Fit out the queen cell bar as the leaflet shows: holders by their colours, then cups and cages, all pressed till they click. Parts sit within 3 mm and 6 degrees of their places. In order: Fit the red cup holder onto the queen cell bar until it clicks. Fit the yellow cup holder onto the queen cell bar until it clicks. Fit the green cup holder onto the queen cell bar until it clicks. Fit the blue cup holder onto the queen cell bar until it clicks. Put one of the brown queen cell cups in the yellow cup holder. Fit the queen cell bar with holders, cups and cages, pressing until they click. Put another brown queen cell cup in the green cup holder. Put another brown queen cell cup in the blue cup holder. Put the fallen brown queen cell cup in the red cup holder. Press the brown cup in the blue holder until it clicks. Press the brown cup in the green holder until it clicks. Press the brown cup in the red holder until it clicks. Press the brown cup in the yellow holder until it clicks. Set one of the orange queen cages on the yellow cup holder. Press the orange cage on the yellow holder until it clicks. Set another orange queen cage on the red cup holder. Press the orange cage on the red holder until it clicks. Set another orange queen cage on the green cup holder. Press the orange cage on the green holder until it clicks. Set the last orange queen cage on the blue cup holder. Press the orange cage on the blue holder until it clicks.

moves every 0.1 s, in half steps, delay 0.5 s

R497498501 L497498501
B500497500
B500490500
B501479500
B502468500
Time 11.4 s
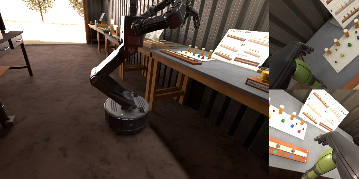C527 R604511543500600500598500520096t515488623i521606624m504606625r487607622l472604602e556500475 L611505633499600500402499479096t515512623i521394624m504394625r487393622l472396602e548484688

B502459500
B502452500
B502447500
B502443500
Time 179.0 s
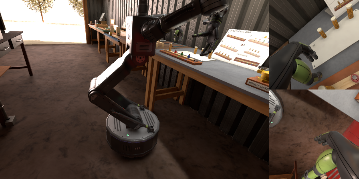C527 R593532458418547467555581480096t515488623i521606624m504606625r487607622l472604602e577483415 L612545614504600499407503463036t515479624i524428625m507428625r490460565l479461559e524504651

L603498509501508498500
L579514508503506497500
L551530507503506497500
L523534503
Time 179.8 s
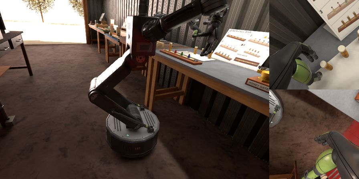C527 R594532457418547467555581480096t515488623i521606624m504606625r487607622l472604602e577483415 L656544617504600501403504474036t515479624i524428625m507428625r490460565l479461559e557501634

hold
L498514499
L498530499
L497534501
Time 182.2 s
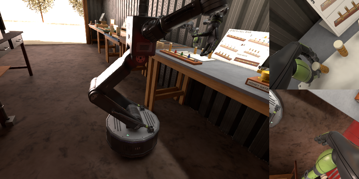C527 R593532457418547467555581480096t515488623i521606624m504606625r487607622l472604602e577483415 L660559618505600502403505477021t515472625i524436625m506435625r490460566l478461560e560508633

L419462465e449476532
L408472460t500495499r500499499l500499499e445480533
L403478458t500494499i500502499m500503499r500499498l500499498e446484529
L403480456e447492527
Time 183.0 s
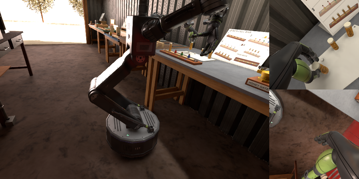C527 R593532457418547467555581480096t515488623i521606624m504606625r487607622l472604602e577483415 L641546609506600502403506477020t515471624i524437625m506436625r490459561l479460555e548501640

L415484464e467492510
L430490470
L453498478
L473504486
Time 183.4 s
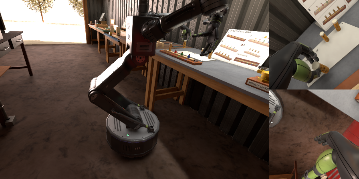C527 R593532458418547467555581480096t515488623i521606624m504606625r487607622l472604602e577483415 L621542600506600502403506477020t515471624i524437625m506436625r490458559l478460554e538499645

L487504494
hold
hold
hold
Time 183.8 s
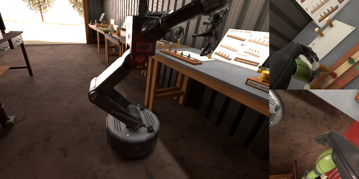C527 R593532458418547467555581480096t515488623i521606624m504606625r487607622l472604602e577483415 L604540593506600502403506477020t515471624i524437625m506436625r490458559l478460554e530498648

L503514499500500504500
L505528498499500508500
L503530497
L501526498
L498522499
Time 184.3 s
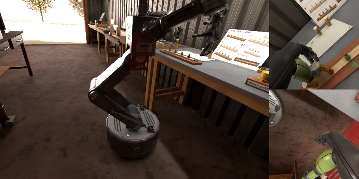C527 R593532458418547467555581480096t515488623i521606624m504606625r487607622l472604602e577483415 L602540592505600501403505477020t515471624i524437625m506436625r490458559l478460554e530498648

L496516500
L497514501
L498514499
L498510499t501494499
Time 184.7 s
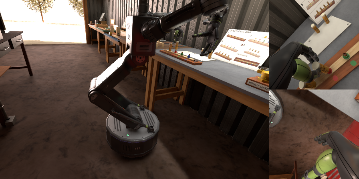C527 R593532457418547467555581480096t515488623i521606624m504606625r487607622l472604602e577483415 L602545592501600501403501477020t515471624i524437625m506436625r490458559l478460554e532499648

L498506499t501496499m500503500
Lt500499500i500501500m500501500
Lt500501500i500499500m500499500
Lt500503500i500497500m500496500
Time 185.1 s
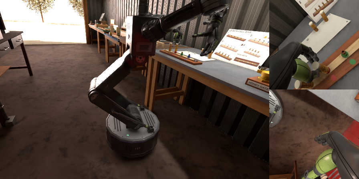C527 R593532458418547467555581480096t515488623i521606624m504606625r487607622l472604602e577483415 L602550592501600501403502477020t515471624i524437625m506436625r490458559l478460554e532501648

Lt500503500i500496500
hold
Li500498500r500501503l500501502
Lr500502503l500501504
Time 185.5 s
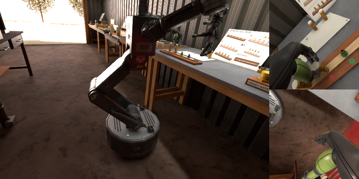C527 R593532458418547467555581480096t515488623i521606624m504606625r487607622l472604602e577483415 L602552592501600501403502477020t516471624i524437625m506436626r490458559l478460554e532502648

Lt499501500r500502503
L497490501r500500502l501501502
L497484501r500500502l501500502
L498480499i500499500r500500502
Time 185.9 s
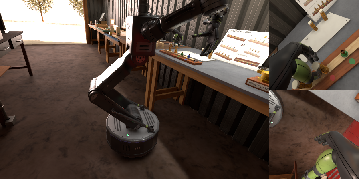C527 R593532458418547467555581480096t515488623i521606624m504606625r487607622l472604602e577483415 L602552592502600501403502477027t516474625i524433625m506432626r490458559l478460554e532502648

L498480499r500500502l500500501
L498486499
hold
hold
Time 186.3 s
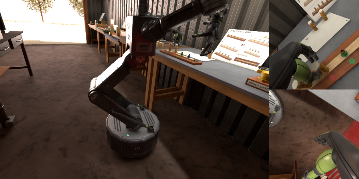C527 R593532458418547467555581480096t515488623i521606624m504606625r487607622l472604602e577483415 L602551592502600501403502477028t515475625i524432625m506432626r490460563l478461558e532502648

L496498500
L494500499t500494500i499504500m500506500
hold
Lt500494500i500504500m500506500
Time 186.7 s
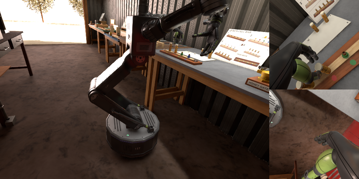C527 R593532457418547467555581480096t515488623i521606624m504606625r487607622l472604602e577483415 L602548592502600501403502476029t515475625i524431625m506432626r490460565l479461559e532500648

Lt500495500i500504501m500506500
Lt500495500i500504501m500506500
Lt500495500i500506500m500506500
Lt500495500i500508500m500506500
Lt500495500i500507500m500506500
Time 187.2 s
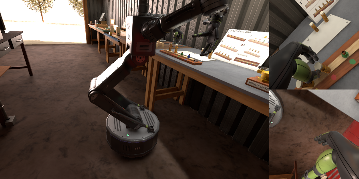C527 R593532458418547467555581480096t515488623i521606624m504606625r487607622l472604602e577483415 L602548592502600501403502477021t515471625i523434625m506436626r490460566l479461559e531501648

Lt500495499i500507499
Lt500495500i500506499
Lt500496499i499504499m500503499
L498504499t501490497i499505498m499506497r500499498l500500498
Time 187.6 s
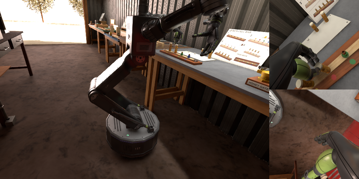C527 R593532458418547467555581480096t515488623i521606624m504606625r487607622l472604602e577483415 L602548592502600501403502477009t515465625i524439626m506443626r490460566l479461559e531501648

L498510499t501490496i499505498r500500497l501500497
L498514499t500496499i500502500m500502499r500500497
L497518501t501494498i499503499m500503498r500500497l501499497
L497526501t501488496i498506498m500505497
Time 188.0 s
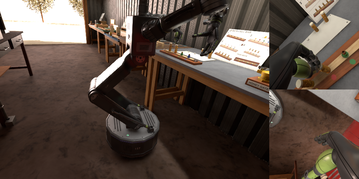C527 R593532458418547467555581480096t515488623i521606624m504606625r487607622l472604602e577483415 L602548592502600501403502477000t515460624i524448626m506449626r490460566l479461559e531501648

L497534501t502484494i498507497m499507496r500500497l500500498
Li498508497l500500498
L498530504t502486494i498507497r500499497l500500498
L500514504t502486494l500499498
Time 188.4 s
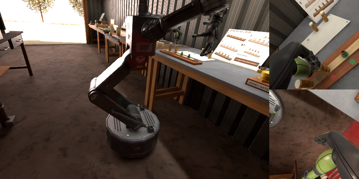C527 R593532457418547467555581480096t515488623i521606624m504606625r487607622l472604602e577483415 L602549591502600501403502477000t515458624i524450625m506450625r490460563l479461557e532501648

L498498504
L499492502t502494497i499500499m500499498r500500501l500500501
L499488502t501510500i502486501m501487500r500500504l500501504e499488497
Lt500521501i501481501m501479501r500501504l500501503
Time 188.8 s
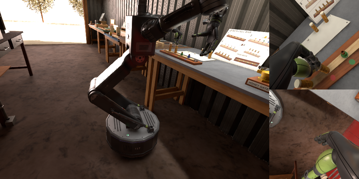C527 R592532457419548467555581480096t515488623i521606624m504606625r487607622l472604602e577483415 L602549591504600501403504476000t514457624i524450625m506450625r490460560l479460554e532502648

Lt500522501i500481500m500481501r500501507l500501506
Lt500514501
L498498499l500500502
Ll501500501
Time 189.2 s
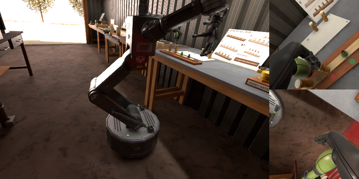C527 R594532458418547467555581480096t515488623i521606624m504606625r487607622l472604602e577483415 L602549592501600501403502477000t515456623i524450625m506450624r491459558l479460552e532501648

hold
hold
hold
L513490501
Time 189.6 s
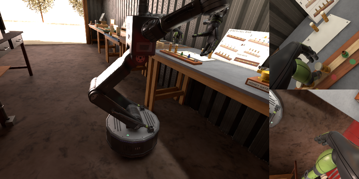C527 R593532457418547467555581480096t515488623i521606624m504606625r487607622l472604602e577483415 L602548592502600501403502477033t515477624i524429625m506429625r491460565l478461559e531500648

L532482503500502500500
L561484505501504498500
L590488508501506498500
L605490510501508498500
L605490508499508497500
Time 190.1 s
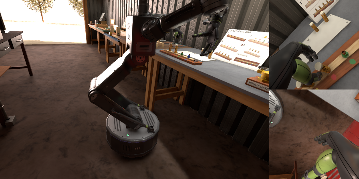C527 R593532458418547467555581480096t515488623i521606624m504606625r487607622l472604602e577483415 L602548592501600501403502477036t515479625i524428625m506428625r491460566l479461560e531500648

L605490508499508497500e555492467
L605490510502508496500
L606490511502508496500
L606492511500508496500
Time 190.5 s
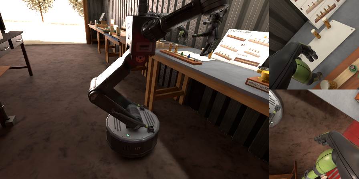C527 R593532457418547467555581480096t515488623i521606624m504606625r487607622l472604602e577483415 L618545593502600501402502480036t515479625i524428625m506428625r491460566l479461560e538499645

L606494511500506496500
L603500509500506496500
L580514506500506496500
L550528504501506498500
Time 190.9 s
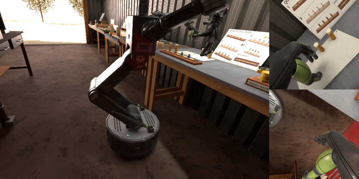C527 R593532457418547467555581480096t515488623i521606624m504606625r487607622l472604602e577483415 L641543595503600501401503486036t515479625i524428625m506428625r491460566l479461560e551497637

L523532503501504498500
L506526502
L497514503
L497504501
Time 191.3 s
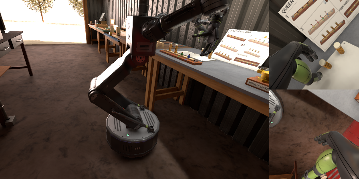C527 R593532457418547467555581480096t515488623i521606624m504606625r487607622l472604602e577483415 L664543597504600500400504491036t515479625i524428625m506428625r491460566l479461560e565500626

hold
hold
L497514501
L495530502
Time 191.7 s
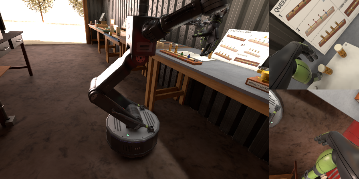C527 R593532457418547467555581480096t515488623i521606624m504606625r487607622l472604602e577483415 L669550597505600500400505494036t515479625i524428625m506428625r491460566l479461560e570504621

L495534502
L497528501
L497520501
L497510501
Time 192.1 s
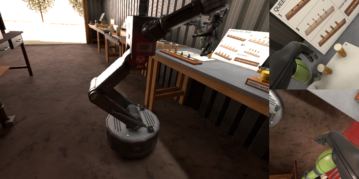C527 R593532457418547467555581480096t515488623i521606624m504606625r487607622l472604602e577483415 L669551597505600500400505494036t515479625i524428625m506428625r491460566l479461560e570505621

L497504501
hold
hold
Lt500493500i500506500m500505500
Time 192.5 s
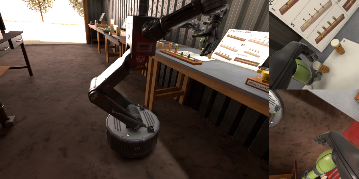C527 R593532457418547467555581480096t515488623i521606624m504606625r487607622l472604602e577483415 L669558597505600501400505494036t515479625i524428625m506428625r491460566l479461560e570508622

Lt500488500i500512500m500511500
Lm500511500
Lt500495499i499502500m500501500r499499499l500500499
L498494499t500494498i499500499m500500499r500500497l500500498
L498478499t500491498i499503499m500503499r500500497l500500497
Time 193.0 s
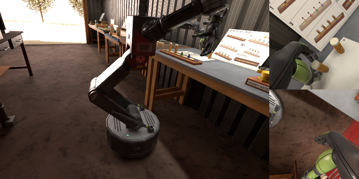C527 R593532457418547467555581480096t515488623i521606624m504606625r487607622l472604602e577483415 L669559597505600501400505494036t515479625i524428625m506428625r491460566l479461560e570509622

L493460497t500493499m500505499r500500497
L469452487i500505499r500500497l501500497
L439454476r500500497
L417462464500502500500t501493498r500499498l500499498e455466539
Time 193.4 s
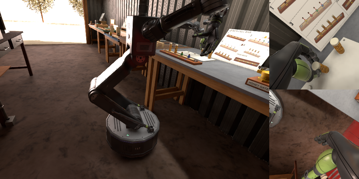C527 R593532457418547467555581480096t515488623i521606624m504606625r487607622l472604602e577483415 L669559597505600501400505494020t515471625i524437626m506436626r490460566l479461560e570508622

L408472460e453472539
L404478459e458476532
L405480457i499503499r499499499l500499499
L403480456
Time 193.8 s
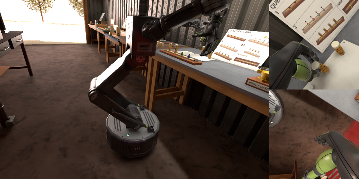C527 R594532457418547467555581480096t515488623i521606624m504606625r487607622l472604602e577483415 L666552596505600500400505493019t515470625i524436625m506435626r490460562l479461556e568505624

L403480456
L405482457
L407482458
L416484462
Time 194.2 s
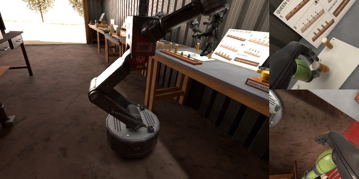C527 R593532457418547467555581480096t515488623i521606624m504606625r487607622l472604602e577483415 L647546588506600501400506494019t515470625i524437625m506435625r490459560l479460554e558499632

L430488470e486484503
L452498479e491486501
L471504487
L487504494
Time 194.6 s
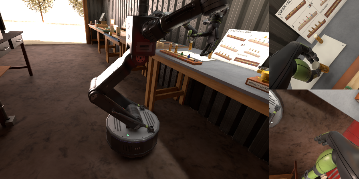C527 R593532457418547467555581480096t515488623i521606624m504606625r487607622l472604602e577483415 L627542579506600500400506494019t515470625i524436625m506435625r490459559l478459554e551495637

hold
hold
hold
L499514497503500503500
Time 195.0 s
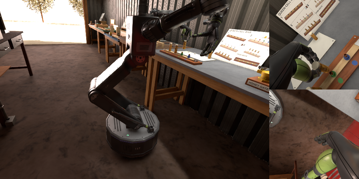C527 R593532457418547467555581480096t515488623i521606624m504606625r487607622l472604602e577483415 L612540572506600500400506494019t515470625i524436625m506435625r490459559l478459554e547492638

L499528497507500505500
L501532498
L500526500502500501500
L497522501
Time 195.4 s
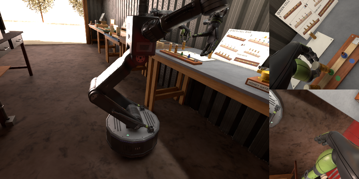C527 R593532457418547467555581480096t515488623i521606624m504606625r487607622l472604602e577483415 L611540571505600500400505494019t515470625i524436625m506435625r490459559l478459554e547492638

L496518500
L496516500
L498512499
L500510500
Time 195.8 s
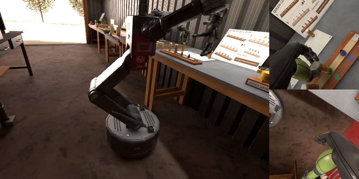C527 R593532457418547467555581480096t515488623i521606624m504606625r487607622l472604602e577483415 L611545571503600503400503494019t515470625i524436625m506435625r490459559l478459554e550493637

L500506500t501495499i500502500m500503499
L497502501t500498500i500501500m500501500
Lt500501500i500499500m500499500
Lt500503500i500497500m500497500
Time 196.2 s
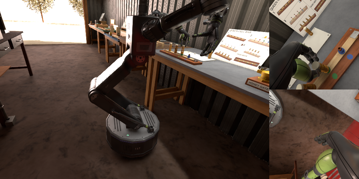C527 R593532457418547467555581480096t515488623i521606624m504606625r487607622l472604602e577483415 L611550571502600504400503495019t515470625i524436625m506435625r490459559l478459554e551496637

Lt500504500i500495500m500495500
hold
Lt500503500i500498500m500499500r500500502l500500502
Lt500501500l500500503
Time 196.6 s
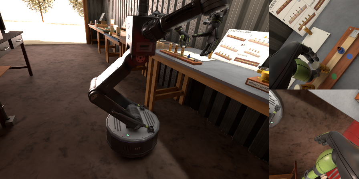C527 R593532457418547467555581480096t515488623i521606624m504606625r487607622l472604602e577483415 L611552571502600503400503494020t515471625i524436626m506435626r490459559l478459554e551496637

hold
L498490499r500500502
L498482499r500500502l500500502
L497478501r500500502
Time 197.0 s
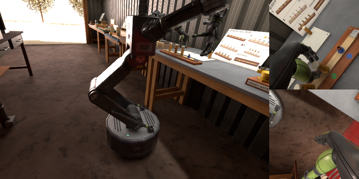C527 R593532457418547467555581480096t515488623i521606624m504606625r487607622l472604602e577483415 L611552571502600503400503494028t515474625i524432626m506431626r490459559l478459554e551496637

L497480501r500500502
L499486502r500500502l501501501
hold
Lr500501501
